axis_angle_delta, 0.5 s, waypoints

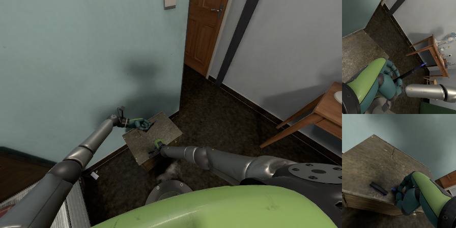R 479 8 2, 7 11 -99, 97 21 9, 0, tips 17 36 105, 19 53 107, 7 44 65, -9 40 58, -21 41 53. L 491 23 306, -73 -66 -16, -64 59 49, 0, tips 18 -36 106, 19 -56 107, 6 -45 62, -10 -43 56, -22 -42 51. Camera 121 -19 949, 57 -15 -81, -25 -97 0

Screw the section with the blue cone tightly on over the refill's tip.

right position: 0.0 0.0 2.0; rotation: -0.60 -0.71 0.37 0.3; thumb: 0.3 1.3 -0.7; index: 0.3 -1.2 -0.7; middle: 0.0 0.1 -0.2; ring: -0.1 0.2 -0.2; little: 0.0 0.0 -0.1
left position: 0.0 0.0 0.0; gripper: 0.1; thumb: 0.0 -0.6 -0.3; index: 0.1 0.6 -0.4; middle: 0.0 0.0 0.0; ring: 0.0 0.0 0.0; little: 0.0 0.0 0.0
